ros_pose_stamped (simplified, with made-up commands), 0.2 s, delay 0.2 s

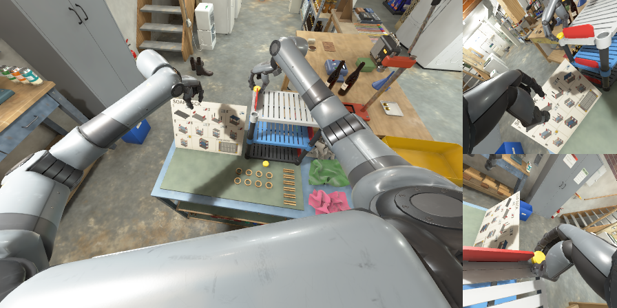R 731 -237 385, 1 2 -100, 74 67 2, 26, tips 16 25 123, 25 66 125, 6 67 124, -14 43 56. L 650 50 413, 2 1 -100, -80 60 -1, 19, tips 17 -22 124, 26 -71 125, 6 -44 75, -13 -40 66. Base. Head -10 59. Camera 115 -11 856, 51 -9 -86, -17 -99 0
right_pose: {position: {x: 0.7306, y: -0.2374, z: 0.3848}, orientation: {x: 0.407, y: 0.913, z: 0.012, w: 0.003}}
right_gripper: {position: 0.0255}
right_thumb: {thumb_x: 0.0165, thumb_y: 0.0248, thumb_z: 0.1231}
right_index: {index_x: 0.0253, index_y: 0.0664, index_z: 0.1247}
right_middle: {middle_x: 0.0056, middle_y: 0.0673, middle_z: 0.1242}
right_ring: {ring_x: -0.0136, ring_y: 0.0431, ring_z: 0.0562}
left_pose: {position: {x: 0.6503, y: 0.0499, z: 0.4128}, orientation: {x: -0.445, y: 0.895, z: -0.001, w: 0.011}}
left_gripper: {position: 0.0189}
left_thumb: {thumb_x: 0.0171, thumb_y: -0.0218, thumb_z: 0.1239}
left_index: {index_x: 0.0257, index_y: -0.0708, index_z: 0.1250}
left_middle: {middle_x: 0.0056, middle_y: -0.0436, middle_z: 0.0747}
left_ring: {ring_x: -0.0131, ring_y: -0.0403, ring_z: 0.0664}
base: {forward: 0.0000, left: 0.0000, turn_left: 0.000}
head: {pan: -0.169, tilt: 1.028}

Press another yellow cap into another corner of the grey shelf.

right_pose: {position: {x: 0.7301, y: -0.2377, z: 0.3909}, orientation: {x: 0.406, y: 0.914, z: 0.011, w: 0.000}}
right_gripper: {position: 0.0108}
right_thumb: {thumb_x: 0.0213, thumb_y: 0.0587, thumb_z: 0.1102}
right_index: {index_x: 0.0243, index_y: 0.0485, index_z: 0.1191}
right_middle: {middle_x: 0.0056, middle_y: 0.0499, middle_z: 0.1171}
right_ring: {ring_x: -0.0135, ring_y: 0.0432, ring_z: 0.0561}
left_pose: {position: {x: 0.6515, y: 0.0493, z: 0.4127}, orientation: {x: -0.445, y: 0.895, z: -0.001, w: 0.011}}
left_gripper: {position: 0.0194}
left_thumb: {thumb_x: 0.0171, thumb_y: -0.0215, thumb_z: 0.1239}
left_index: {index_x: 0.0258, index_y: -0.0706, index_z: 0.1252}
left_middle: {middle_x: 0.0056, middle_y: -0.0436, middle_z: 0.0748}
left_ring: {ring_x: -0.0133, ring_y: -0.0407, ring_z: 0.0662}
head: {pan: -0.166, tilt: 1.026}
